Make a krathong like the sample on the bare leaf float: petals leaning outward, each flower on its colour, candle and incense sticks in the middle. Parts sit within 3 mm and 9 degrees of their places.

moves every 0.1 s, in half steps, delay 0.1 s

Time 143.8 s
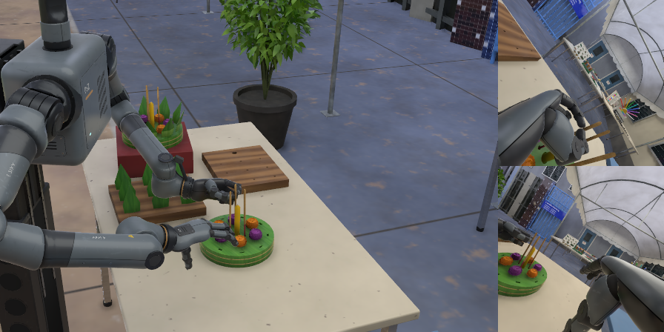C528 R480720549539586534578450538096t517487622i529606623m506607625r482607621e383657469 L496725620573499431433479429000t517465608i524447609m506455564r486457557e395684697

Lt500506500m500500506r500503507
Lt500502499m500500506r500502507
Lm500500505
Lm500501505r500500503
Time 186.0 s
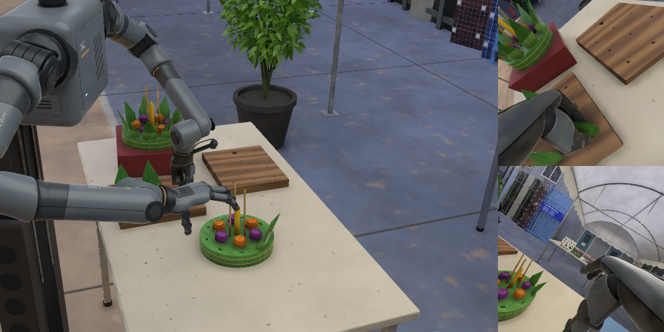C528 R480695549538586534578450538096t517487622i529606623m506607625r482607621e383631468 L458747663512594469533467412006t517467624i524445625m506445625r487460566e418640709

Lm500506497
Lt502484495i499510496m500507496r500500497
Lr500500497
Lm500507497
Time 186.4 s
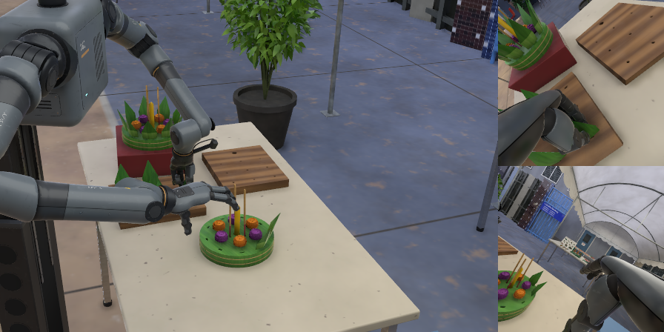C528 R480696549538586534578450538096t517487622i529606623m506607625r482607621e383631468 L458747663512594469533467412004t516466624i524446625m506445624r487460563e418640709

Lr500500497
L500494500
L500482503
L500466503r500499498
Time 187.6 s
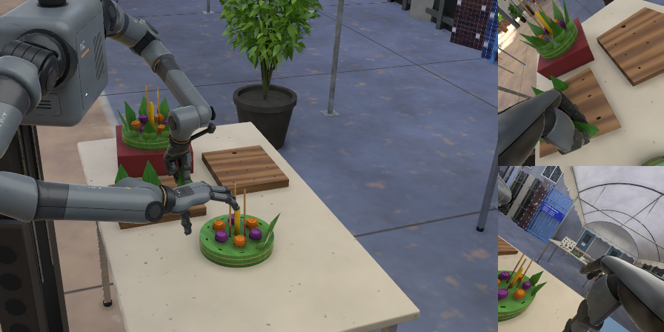C528 R480695549539586534578450538096t517487622i529606623m506607625r482607621e383632469 L456731648522594475561467428004t516466624i524446625m506445624r486457556e420644706

L508492428501428502500t503479493i499512496e504564451
L512494430501428502500t503478492i499512495m500509495
L515496431501426502500i499513495
L522496431501426502500
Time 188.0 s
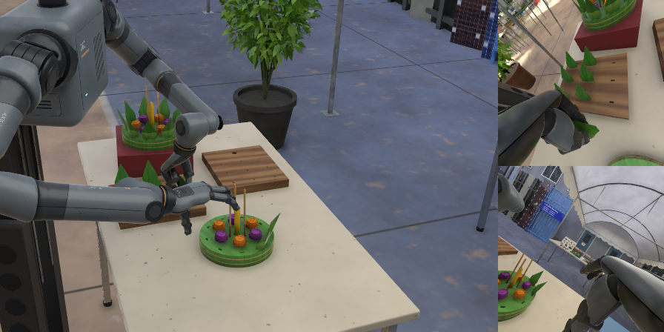C528 R480695549538586534578450538096t517487622i529606623m506607625r482607621e383632469 L458730633531595491590468470003t516466624i524446625m506446624r486457556e421657695

L525496431500428500500
L529496433500428500500t503482493i499511495m500507496
L533498438498428501500t503479493i499512495m500508496
L538498439498426501500t503481494i499511496e500532444
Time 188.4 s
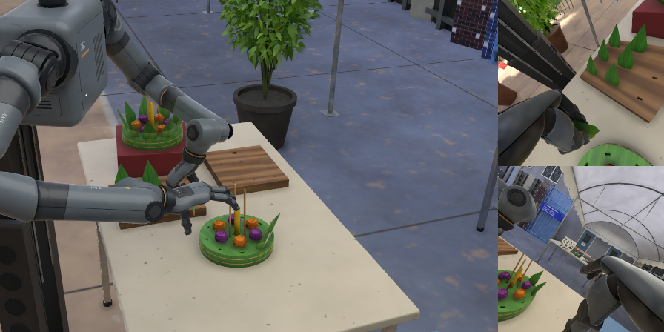C528 R480696549538586534578450538096t517487622i529606623m506607625r482607621e383632469 L464729619530595508593469521003t516466623i524446625m506445624r486457556e423665683

L541500440500426500500t503479493i499512495e499530442
L544500445500428500500t503479492i499513495m500509496
L548500447498428501500
L553500451497428500500
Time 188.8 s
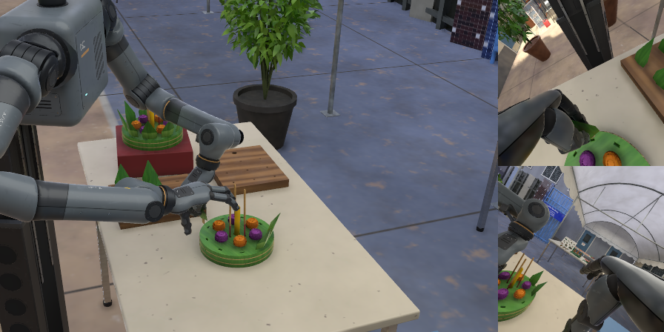C528 R480696549538586534578450538096t517487622i529606623m506607625r482607621e383631469 L473729607520595522568470567003t516465624i524446625m506445624r486457556e424670671

L556502454499426498500
L558504457500426500500
L561504462499428498500e507508451
L567506463499434498500e517500459
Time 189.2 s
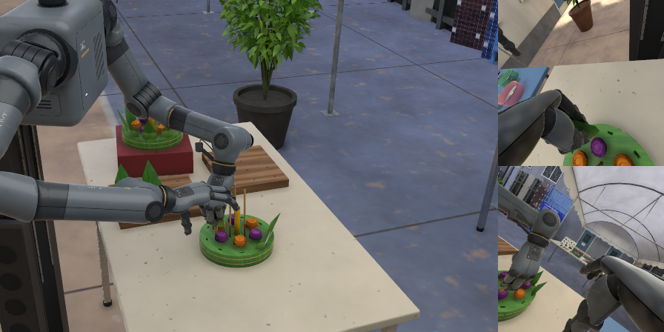C528 R480695549538586534578450538096t517487622i529606623m506607625r482607621e383631469 L484730597504596529523471593003t516465624i524446625m506445625r486457556e427672660

L571510465499444498500e542486473
L567514473499460498500e553478485
L553518482500478497500e546476490
L534522493500492497500e537480496
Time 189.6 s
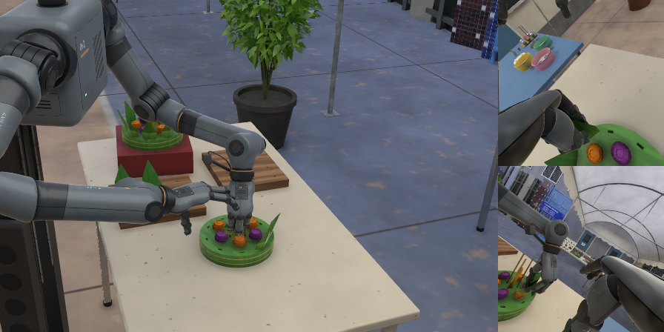C528 R480696549539586534578450538096t517487622i529606623m506607625r482607621e383631469 L498732590493596528487471595003t516465624i524446625m506445625r486457556e436668655

L516526499e520488501
L504522502e506496501
L498510501499500498500
hold
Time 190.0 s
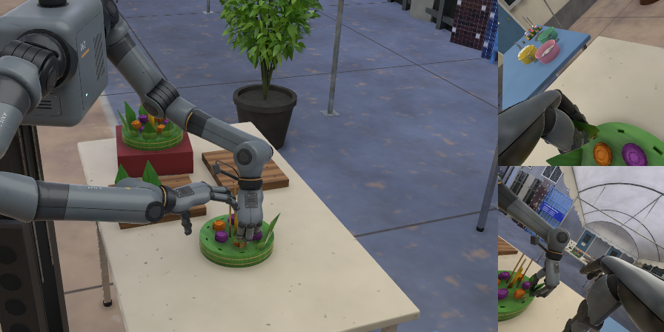C528 R480695549538586534578450538096t517487622i529606623m506607625r482607621e383631469 L501737589493596528485471595003t516465624i524446625m506445625r486457556e439667654

hold
hold
L501502502499496498500
L501506502498490497500
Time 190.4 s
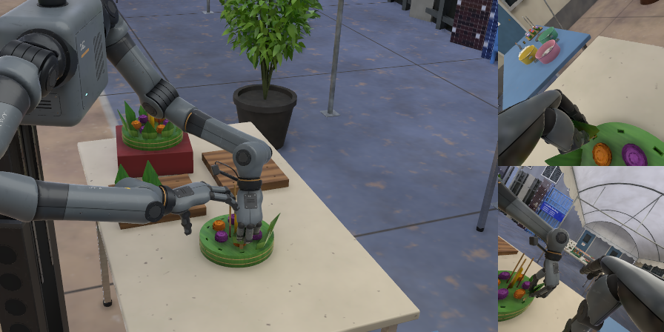C528 R480696549538586534578450538096t517487622i529606623m506607625r482607621e383631469 L501737589494596527484472595003t516465624i524446625m506445625r486457556e439667655

L501510502498488497500
L501510502498492497500
L500510500499496498500
L500510500
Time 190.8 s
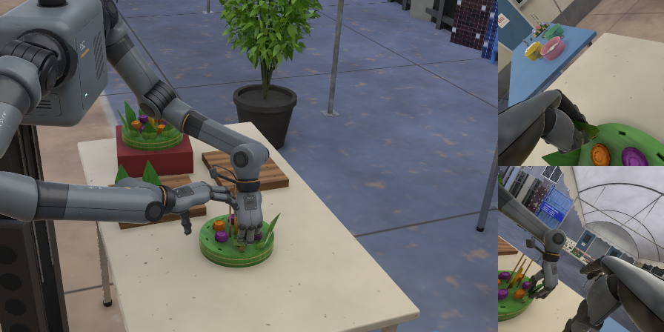C528 R480695549539586534578450538096t517487622i529606623m506607625r482607621e383631469 L501739589494596526478474594003t516465624i524446625m506445625r486457556e437668655

L500512500
L500510500
L500510500
L500510500
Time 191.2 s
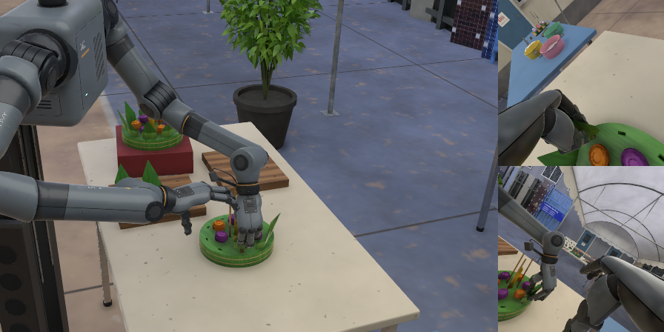C528 R480696549538586534578450538096t517487622i529606623m506607625r482607621e383631469 L501742589494596526478474594003t516465624i524446625m506445625r486457556e437668654

L500510500e508494504
L500510500e510492508
L500512500e507494503
L500512500
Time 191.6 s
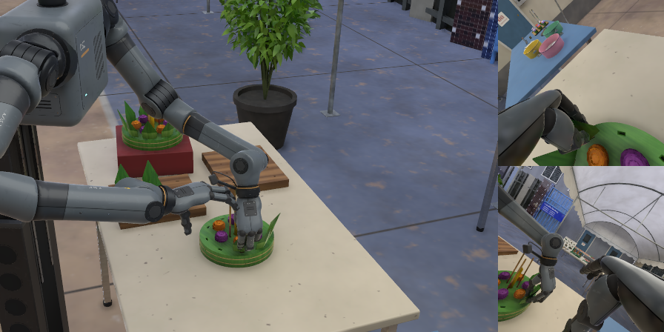C528 R480696549538586534578450538096t517487622i529606623m506607625r482607621e383631469 L501744589494596526478474594003t516465624i524446625m506445625r486457556e439667655

L500508500
hold
hold
Lt503484495i499510496m500507497
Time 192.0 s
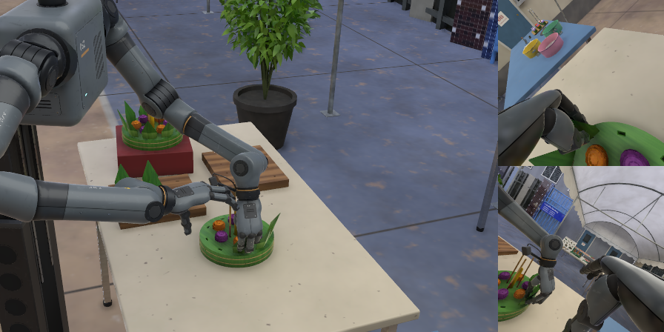C528 R480695549538586534578450538096t517487622i529606623m506607625r482607621e383631469 L501745589494596526478474594003t516465624i524446625m506445625r486457556e439667654

Lt501495499i500503499m500502499
Lt500501500i500499500m500499500
Lt500501500
Lt500501500i500498500m500498500
Lt500502500i500498500m500498500
Lt500505499i501491500m500493499r500501502
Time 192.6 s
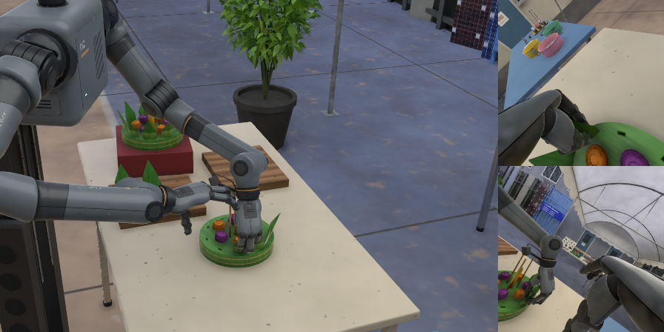C528 R480695549538586534578450538096t517487622i529606623m506607625r482607621e383631469 L501745589494596526478474594008t516468624i524444626m506443625r486457556e439667654

Lt501508500i501487500m500491500r500501505
Lt501505500i501491499r500501505
Lt501501500r500501505
Lm500499500r500501505
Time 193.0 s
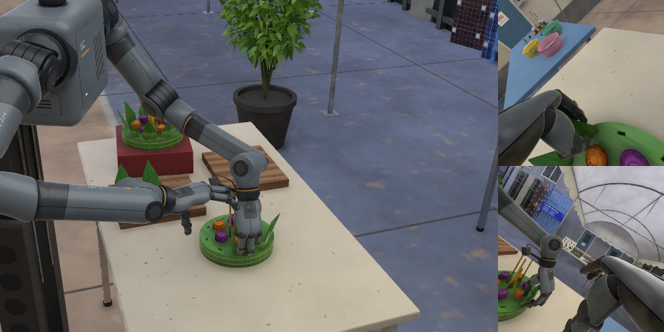C528 R480695549538586534578450538096t517487622i529606623m506607625r482607621e383631469 L501745589494596526478474594024t516474624i525433625m506434625r487458561e439667654

Li500501500r500501505
L500498500t500499500
L500486497
L501468492
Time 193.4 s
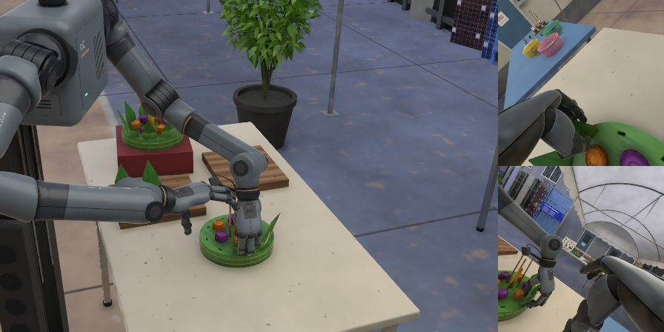C528 R480696549538586534578450538096t517487622i529606623m506607625r482607621e383631469 L501745589494596526478474594022t517473624i525434625m506434625r487459566e439667655

L506440484
L506416481t500502500i500498500m500498500
L502404486500506500500
L496404498500516500500
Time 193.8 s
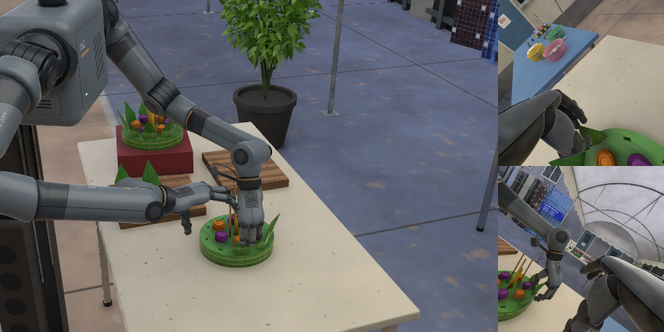C528 R480696549538586534578450538096t517487622i529606623m506607625r482607621e383631469 L502730586494597525478474594024t517473624i525433625m506433625r487459566e441665657

L486414525503534500500
L474426550503552500500
L464444564501566502500
L457460571501574502500
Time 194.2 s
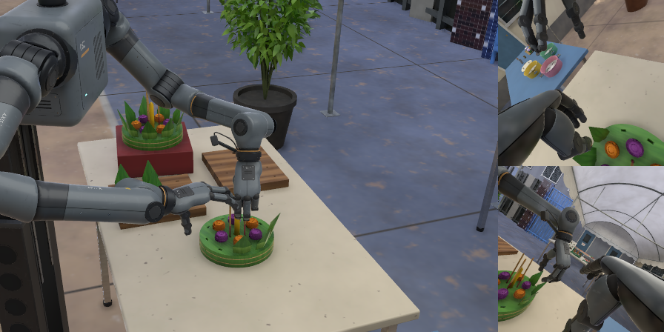C528 R480696549538586534578450538096t517487622i529606623m506607625r482607621e383631469 L498712592503596527506473596026t517475624i525432625m506432625r487459566e443661667

L454474574503578500500
L452484575503578500500e487484551
L448492575503578500500
L445498575503578500500
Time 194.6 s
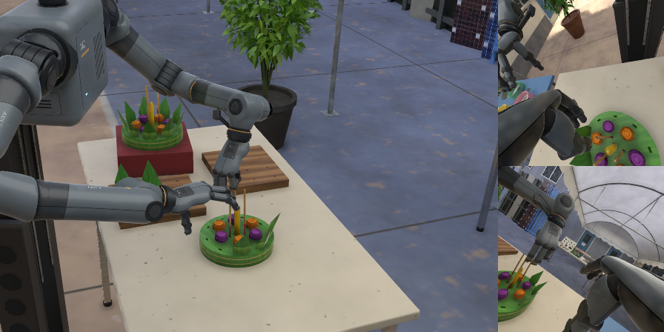C528 R480696549538586534578450538096t517487622i529606623m506607625r482607621e383631469 L489707608519596522557471577026t517475624i525432625m506432625r487459566e440657680

L445504575503578500500
L444508573503578500500
L443512572502578499500
L442516570502578499500
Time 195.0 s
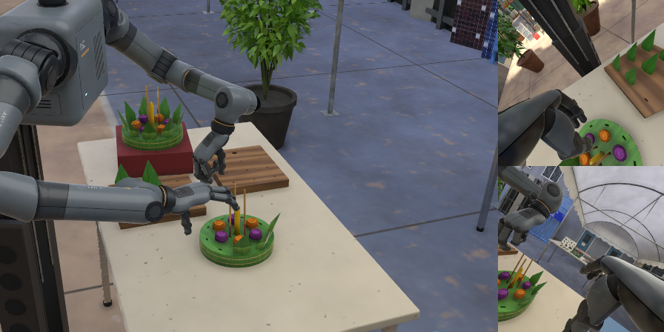C528 R480696549538586534578450538096t517487622i529606623m506607625r482607621e383631469 L477708623529595509589469532026t517475624i525432625m506432625r487459566e435651693

L440520568502576499500
L442522567500576500500e462464551
L441524566500578500500
L439526562500578500500
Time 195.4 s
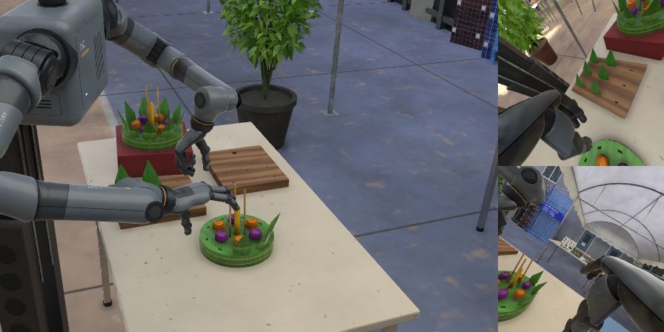C528 R480696549538586534578450538096t517487622i529606623m506607625r482607621e383631469 L465712637531595491592468478026t517475624i525432625m506432625r487459566e427642704

L439530560499576498500
L438532558499576498500
L437534556499576498500
L436538555499572498500
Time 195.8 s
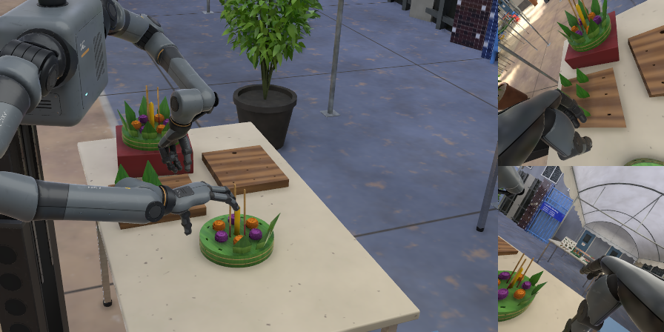C528 R480696549538586534578450538096t517487622i529606623m506607625r482607621e383631469 L451718650523594475565466431026t517475624i525432625m506432625r487459566e419630713

L433540551500556500500
L436540545500538500500
L450532533500522500500
L468520520
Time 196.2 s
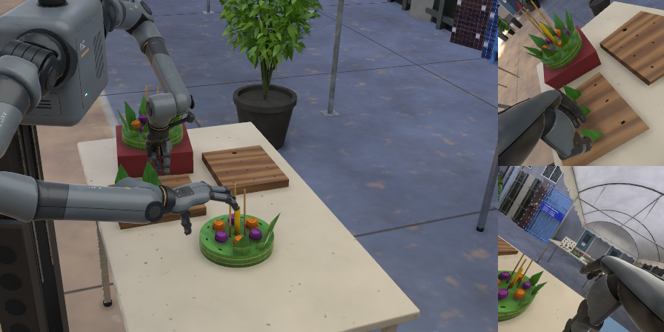C528 R480695549538586534578450538096t517487622i529606623m506607625r482607621e383631469 L439726659513594468536466413026t517475624i525432625m506432625r487459566e413624717

L487510509500502500500
hold
L500500500
hold
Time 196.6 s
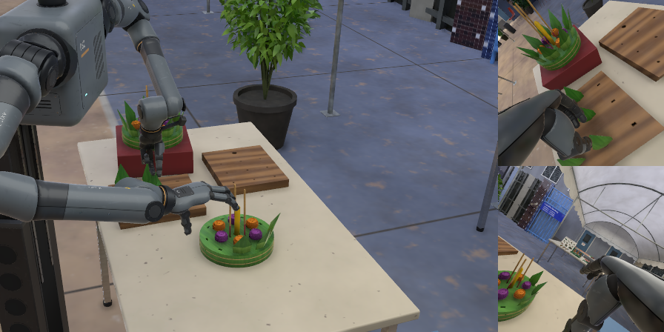C528 R480696549538586534578450538096t517487622i529606623m506607625r482607621e383631469 L435729662511594467532466412026t517475624i525432625m506432625r487459566e411622717

L500500500
L500508497
L501522492
L504540485502500499500
L508554480
